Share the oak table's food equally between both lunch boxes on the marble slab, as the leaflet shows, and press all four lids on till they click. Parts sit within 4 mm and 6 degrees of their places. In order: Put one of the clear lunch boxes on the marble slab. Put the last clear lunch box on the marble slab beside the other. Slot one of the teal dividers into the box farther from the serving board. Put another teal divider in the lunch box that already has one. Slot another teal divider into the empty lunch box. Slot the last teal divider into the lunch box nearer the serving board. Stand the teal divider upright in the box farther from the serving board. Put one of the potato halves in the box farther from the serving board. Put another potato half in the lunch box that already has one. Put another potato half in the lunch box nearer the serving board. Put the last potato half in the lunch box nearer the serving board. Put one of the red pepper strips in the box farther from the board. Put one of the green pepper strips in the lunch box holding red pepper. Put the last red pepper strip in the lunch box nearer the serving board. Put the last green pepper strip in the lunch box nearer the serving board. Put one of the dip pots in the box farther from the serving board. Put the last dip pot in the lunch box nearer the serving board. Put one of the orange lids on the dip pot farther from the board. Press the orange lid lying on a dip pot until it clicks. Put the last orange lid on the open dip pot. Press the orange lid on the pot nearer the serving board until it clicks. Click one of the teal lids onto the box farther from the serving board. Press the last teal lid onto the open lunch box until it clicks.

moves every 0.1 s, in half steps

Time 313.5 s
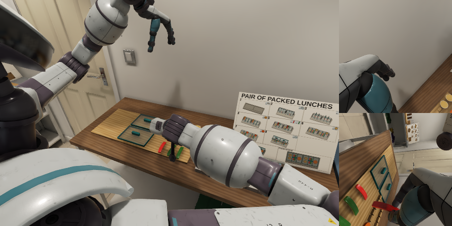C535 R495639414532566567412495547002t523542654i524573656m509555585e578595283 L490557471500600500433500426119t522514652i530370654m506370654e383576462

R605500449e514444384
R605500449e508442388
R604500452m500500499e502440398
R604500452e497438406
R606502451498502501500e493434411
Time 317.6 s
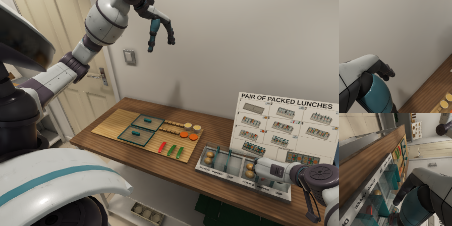C535 R586654369532568566411497546009t521537653i523579655m509555593e569578220 L490557471500600500433500426119t522514652i530370654m506370654e383576462

R498490501500498500500
hold
hold
R503496512493516504500t500502500i500498500
R504490523486530508500m500500499
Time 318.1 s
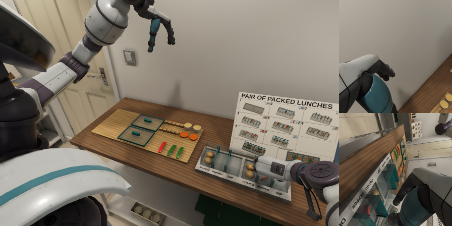C535 R586652370533569564413497549009t521537653i523579655m509555593e569578220 L490557471500600500433500426119t522514652i530370654m506370654e383576462

R505486527483536510500t500501500i500499500
R505490520484536512500t500503500i501496500
R502494515485536514500t500501500i500497500e513468525
R502498511485536514500t500504499i501495499m500500497
R502496511484540516500t500502500i500498500m500500501
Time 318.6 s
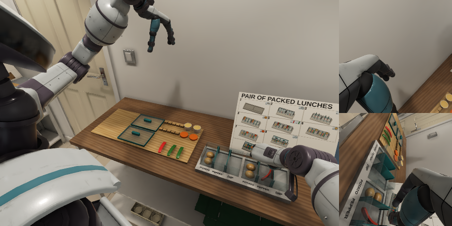C535 R588650374542580543431497573004t522540653i524575655m509555592e573571227 L489557471500600500433500426119t522514652i530370654m506370654e383576462

R502496511485542518500t500504500i501497500
R503496512486544520500i500498501e510504529
R505498513485550525500t500504500e510512529
R505500513485556530500t500502499i500496499m500500499e512508535
R508496514488558531500t500499500i500499499m500500499e512498535
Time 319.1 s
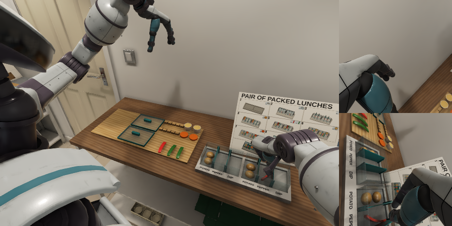C535 R589650376535593511472499596000t522545653i524571655m509555593e575571235 L489557471500600500433500426119t522514652i530370654m506370654e383576462

R507500512492558530500t499501501e510498532
R508500509495558531500e507500524
R507504508499556533500t500501500m500500501e505502520
R508514505502556534500
R509522507504552530500
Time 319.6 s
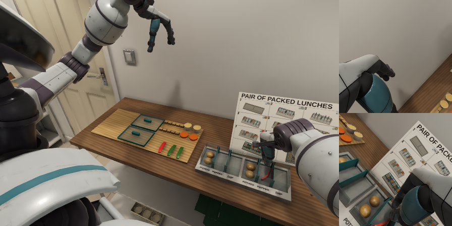C535 R589651378506600496524502597000t521546653i524570655m509555593e577571242 L489557471500600500433500426119t522514652i530370654m506370654e383576462

R508540505504542523500
R504544502504528514500
R502528499503512505500
hold
hold
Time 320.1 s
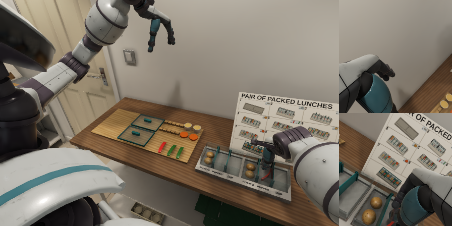C535 R590658378493600499544504590000t521545653i524571655m509555593e577575243 L490557471500600500433500426119t522514652i530370654m506370654e383576462

hold
R500506488490506499500
R503514477481510500500
R501522478482510501500
R501528486487508501500
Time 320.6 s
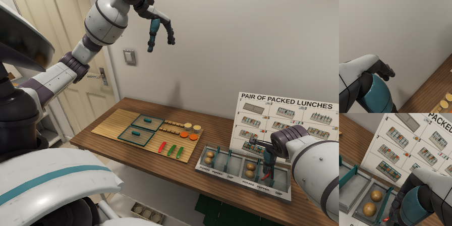C535 R590661375493599490549512587000t521545653i524571655m509555593e578575245 L490557471500600500433500426119t522514652i530370654m506370654e383576462

R500534493e504502514
R501532497
R500524500
R498514501
hold
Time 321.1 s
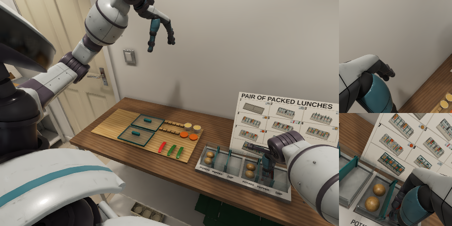C535 R590668374493599488550514585000t521545653i524571655m509555593e578576247 L490557471500600500433500426119t522514652i530370654m506370654e383576462

hold
hold
R500500500503502505500
R499500503508504509500t500501500
R498500504509506511500
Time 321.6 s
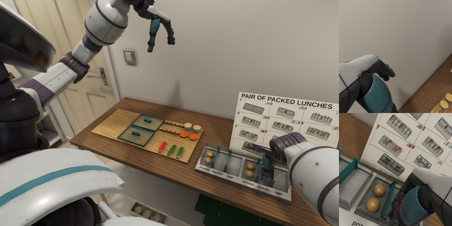C535 R590668374489599491551513585000t521546653i524571655m509555593e578576246 L490557471500600500433500426119t522514652i530370654m506370654e383576462

R496500505511506510500
hold
hold
Rt500499500
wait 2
R500500500502502503500
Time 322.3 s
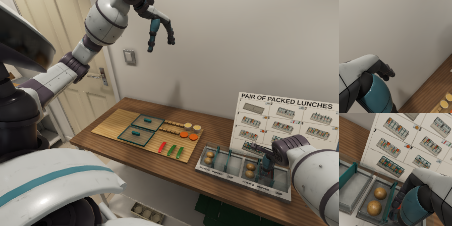C535 R589668375485599495553512584000t521546653i524571655m509555593e578577244 L489557471500600500433500426119t522514652i530370654m506370654e383576462

R498502501507504508500t500500501
R498502504510506508500
R498504504510506508500
R498506504509506507500
R497506502507504508500
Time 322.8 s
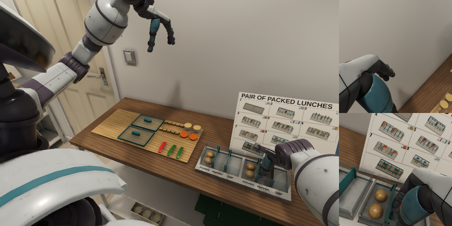C535 R588668376479598503556510582000t521545654i524571655m509555593e577578242 L489557471500600500433500426119t522514652i530370654m506370654e383576462

R497502502505502504500
R498496501t501500499
R501488502498500497500
R507480503496500493500
R511470510496494486500
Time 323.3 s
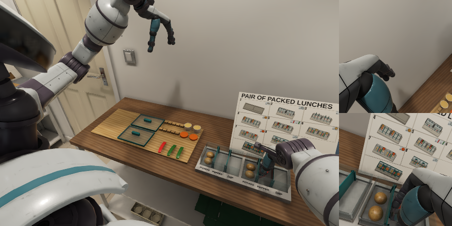C535 R589666376479598503556509582000t521546653i524571655m509555593e577578242 L490557471500600500433500426119t522514652i530370654m506370654e383576462

R515464514494488478500e506480517
R519462519492484475500
R519462519493484476500
R512478512495490484500
R505492504
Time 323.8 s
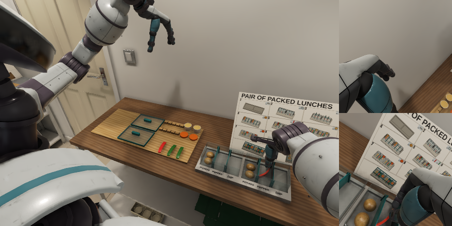C535 R594657380498600497548504588000t521546653i524571655m509555593e578574246 L489557471500600500433500426119t522514652i530370654m506370654e384576462

hold
hold
R499502498503490493500t500497500i500503500
R498502497505482490500t500493500i499507500
R499504494507480489500t500492500i499508500
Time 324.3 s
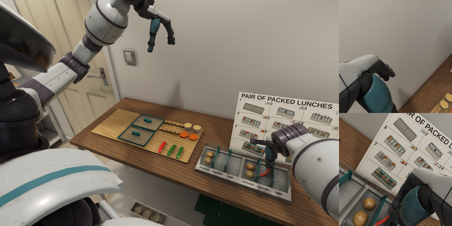C535 R594657380502600498542500591000t521543653i524573654m509555593e578574244 L490557471500600500433500426119t522514652i530370654m506370654e384576462

R499502494507480489500
R499504494507478489500
R500504496509478488500
R500508496508480490500
R501510495507482491500
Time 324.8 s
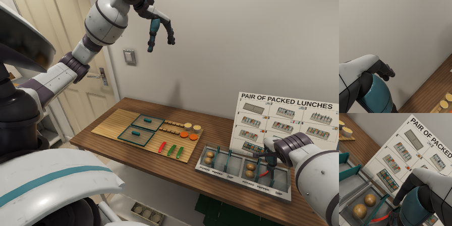C535 R594658379512599506525491596008t521538653i523579655m509555593e576575239 L490557471500600500433500426119t522514652i530370654m506370654e384576463

R502516496506488494500
R501524497e499502498
R501528497
R501524497
R501526497
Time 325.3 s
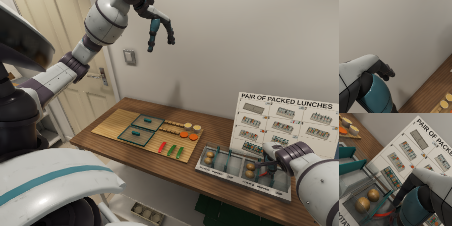C535 R594664378514598510518488598009t521537653i523579655m509555593e576577238 L490557471500600500433500426119t522514652i530370654m506370654e383576462

R502520499
R500518500
R500516500
R500516500
R502514499
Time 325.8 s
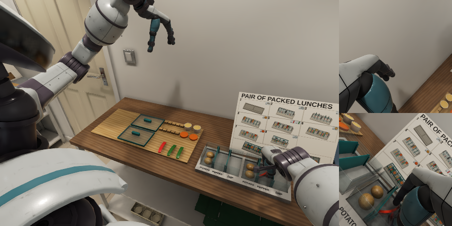C535 R594669378514598510518488598009t522537653i523579655m509555593e576579239 L489557471500600500433500426119t522514652i530370654m506370654e383576462

hold
Rt500500501
hold
Rt499500501
hold
R498500501504500502500
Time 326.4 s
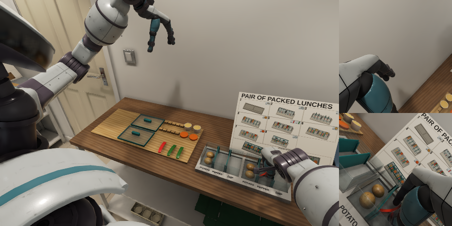C535 R595670378515598510518488598009t522537654i523579655m509555593e576579239 L489557471500600500433500426119t522514652i530370654m506370654e383576462

R499500503508500505500
R499500503510500505500t500500499
R498500504511500507500
R498500504511498507500
R499498505512498504500
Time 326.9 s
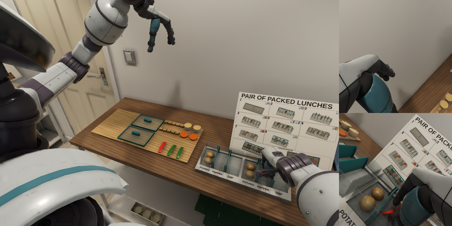C535 R594669379509598518519480596009t521537653i523579655m509555593e575580237 L490557471500600500433500426119t522514652i530370654m506370654e383576462

R499498505512500504500
R498500504510500505500
hold
hold
R502498499507500500500t501502500i500499500m500500499
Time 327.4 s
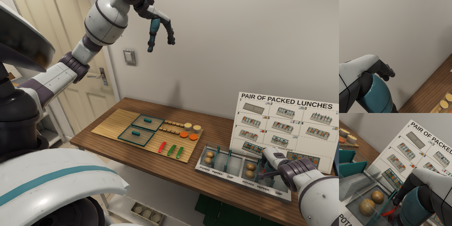C535 R593669380506597525519475595009t521537653i523579655m509555593e575581236 L490557471500600500433500426119t522514652i530370654m506370654e383576462

R502498499512500500500t501504499i501497499m500500496
R501498497513500502500t500503500i500498500
R499498498513500502500t500502500i500498500m500499496
Rm500500496
Rt501503500i500498500
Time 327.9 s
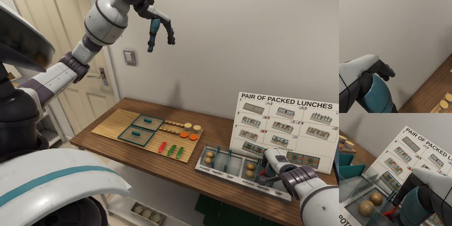C535 R593669380505594534519466592006t521539653i524576654m509554589e574583232 L490557471500600500433500426119t522514652i530370654m506370654e383576462

Rm500500497
hold
Rm500499500
Rt501501500m500500501
R498498501502500499500m500500502
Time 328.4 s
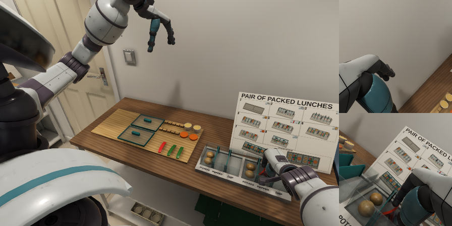C535 R593669380506594534519466592004t521540653i524575655m509554586e574583232 L490557471500600500433500426119t522514652i530370654m506370654e383576462

R498496501503500498500i500501500m500500503
R499494498506500499500
R500492500m500500502
R498494501504498500500t501497500i500503501m500500503
R498494501i499503500
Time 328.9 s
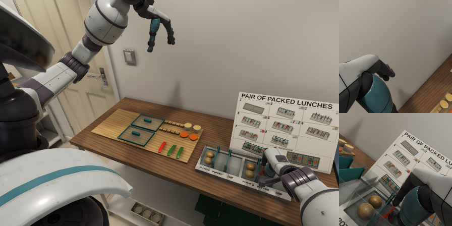C535 R593667380506592538518462591006t521539653i524577655m509554590e573584231 L489557471500600500433500426119t522514652i530370654m506370654e383576462

R500496500502498499500t500497500m500500503
R500494500502500499500
R500494500503500501500
R498494501
R498496501502500499500
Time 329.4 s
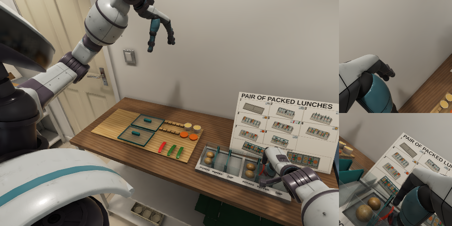C535 R593665381506592539517460590009t521537653i523579655m509554593e573584230 L490557471500600500433500426119t522514652i530370654m506370654e383576462

R498500501
hold
hold
R500488500494498501500t500498500i500502500
R501472502488494503500t500495500i500504500e512452516
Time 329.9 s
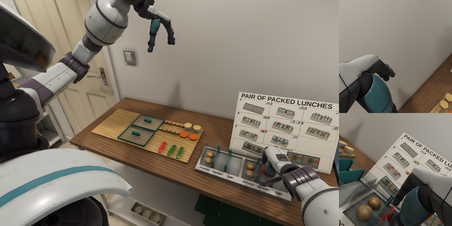C535 R593664380506593537517462591010t521537653i523580655m509554593e573583230 L490557471500600500433500426119t522514652i530370654m506370654e383576462

R502460503485494502500e512446521
R498466501484494500500t500497500e511452522
R499464503484494500500e509460518
R499466503483492503500i499501500
R498470504485488502500
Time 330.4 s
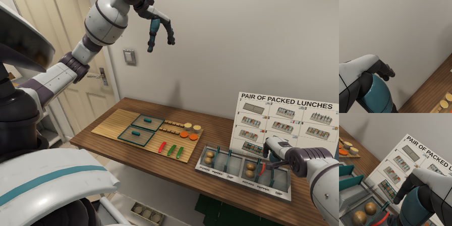C535 R593656380503597525512474596015t521533653i523583655m509554593e575572235 L489557471500600500433500426119t522514652i530370654m506370654e383576462

R496476505488482500500t500499500i499502500
R493484504492480498500t500495500i499505500
R490490503496478498500t500492500i499508500
R490496503498478497500t500489500i499510500
R492500502499478498500t500489500i499511500
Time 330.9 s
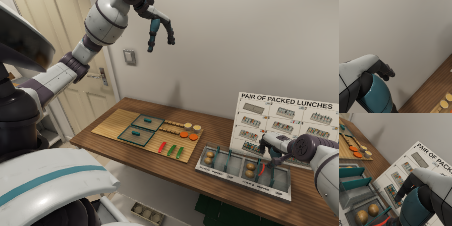C535 R590652381501598519492481598029t521524653i522592655m509554593e576571238 L489557471500600500433500426119t522514652i530370654m506370654e383576462

R492500502499478498500t500489500i499511500
R490502503499478498500t500488500i500511500
R491502505501478497500t500488500i500511500
R490502503501478497500t500488500i500511500
R490502503501478497500t500488500i500511500
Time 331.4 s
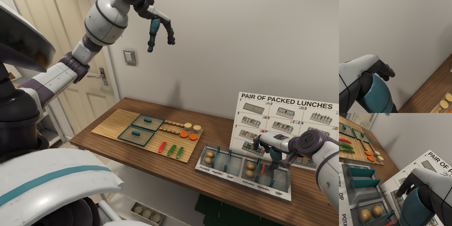C535 R588652382499598520471481594055t521506653i521610655m509554593e577574240 L490557471500600500433500426119t522514652i530370654m506370654e383576462

R492500502500478500500t500489500i500511500e504504514
R492500502500478500500t500490500i500510500
R490502503501478497500
R490502503501478497500
R490502503501478497500
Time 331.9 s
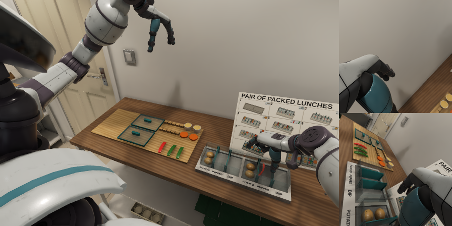C535 R585652383497598520453481586073t521495653i521622655m509554593e578576244 L489557471500600500433500426119t522514652i530370654m506370654e384576463

R492502502502478499500
R492502502502478499500
R490502503501478497500
R490502503501480497500
R490502503501480497500
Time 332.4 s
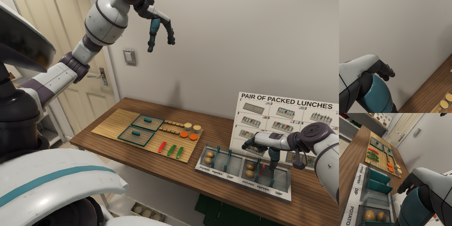C535 R583653383495598521436481575073t521495653i521621655m509554593e578579248 L490557471500600500433500426119t522514652i530370654m506370654e384576462

R490502503500478500500e504502526
R490502503500478500500
R493500504502478499500
R492504502501478497500
R492500502501478497500
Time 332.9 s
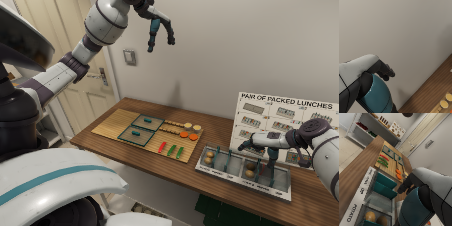C535 R580653384493597521422481560073t521495653i521621655m509554593e579581254 L490557471500600500433500426119t522514652i530370654m506370654e383576462

R494500501500486500500
hold
R498500501500500500500
hold
R500502500
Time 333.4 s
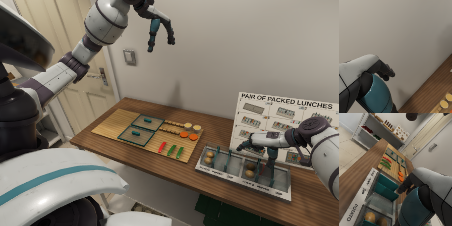C535 R580653384492597521420481557073t521495653i521621655m509554593e579581256 L490557471500600500433500426119t522514652i530370654m506370654e383576462

R500512500
R500526500
R500534500e501510509
R500534500e500508507
R500532500e500508507
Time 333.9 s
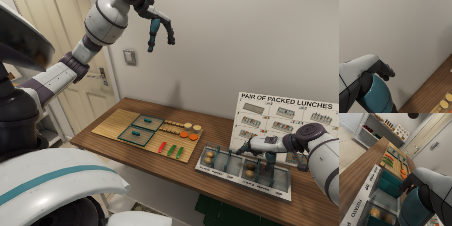C535 R580660384491597521420481557073t521495653i521621655m509554593e579583257 L490557471500600500433500426119t522514652i530370654m506370654e383576462

R500532500
R500526500
R500520500
R500516500
R500516500
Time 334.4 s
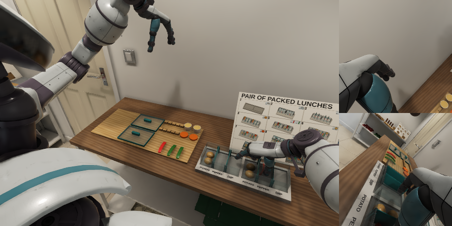C535 R580666384492597521420481557073t521495653i521621655m509554593e579586258 L490557471500600500433500426119t522514652i530370654m506370654e383576462

R499510503
R498506504
R495502503
R495500503
R495500503
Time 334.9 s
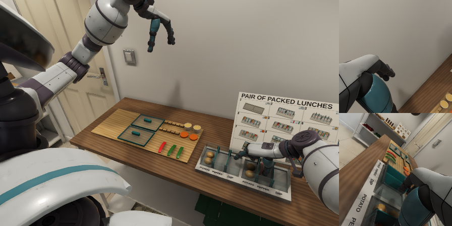C535 R579667385492597521420481557073t521495653i521621655m509554593e579587259 L489557471500600500433500426119t522514652i530370654m506370654e383576462

R496500505
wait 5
R498500501
Rt500501500
R498498501
hold
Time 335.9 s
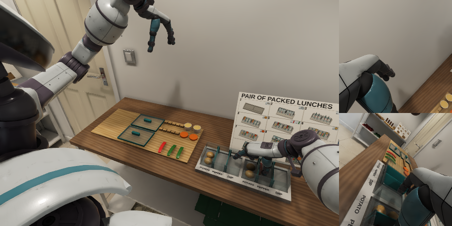C535 R578667386492597521420481557074t521494653i521621655m509554593e579587260 L490557471500600500433500426119t522514652i530370654m506370654e383576462

hold
R500498500t501502500
R498496501t501503500
R498496501
hold
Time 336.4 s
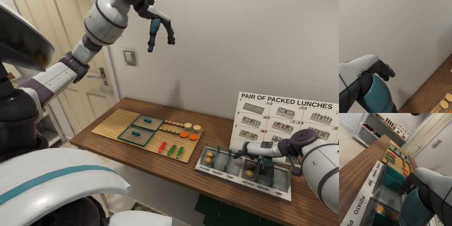C535 R578666386492597521420481557073t521494653i521621655m509554593e579587259 L490557471500600500433500426119t522514652i530370654m506370654e383576462

R497498499
R498496501
R500496500
R500496500t500504501
R498498501t500504501
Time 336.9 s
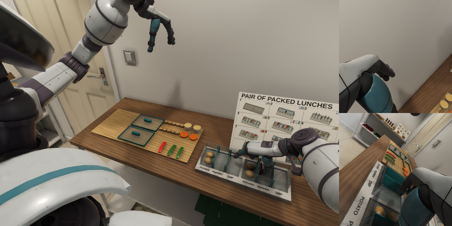C535 R578666386492597521420481557073t522494653i521621655m509554593e579586259 L490557471500600500433500426119t522514652i530370654m506370654e383576462

R498498501
R498498501
Rt500504501
R498498501
hold
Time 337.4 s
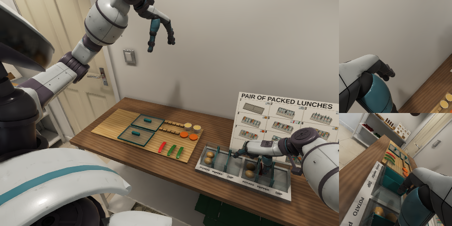C535 R578665386492597521420481557073t522494653i521621655m509554593e579586259 L490557471500600500433500426119t522514652i530370654m506370654e383576462

hold
hold
R500500500
R500498500
R498498501t499505501
R498498501
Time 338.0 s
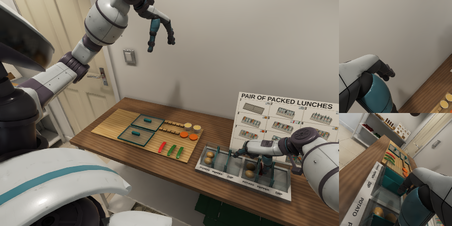C535 R578665386492597521420481557073t521495653i521621655m509554593e579586259 L490557471500600500433500426119t522514652i530370654m506370654e383576462

R498498501
R498496501
Rt500504501
R498498501
R498498501
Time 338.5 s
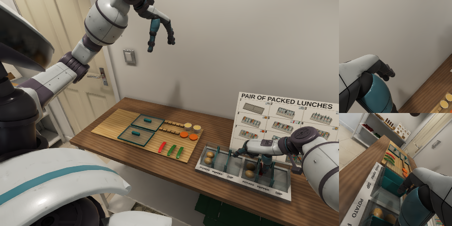C535 R578664386492597521420481557072t521495654i521621655m509554593e579586259 L490557471500600500433500426119t522514652i530370654m506370654e383576462

R499496503
Rt500503500
R498498501t500499500
Rt500497499
R500498500t500496499
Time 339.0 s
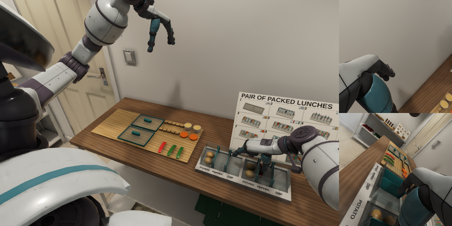C535 R577663386492597521420481557071t521497654i521621655m509554593e579586259 L489557471500600500433500426119t522514652i530370654m506370654e383576462

hold
hold
hold
R500504500
R501508502
R501510502
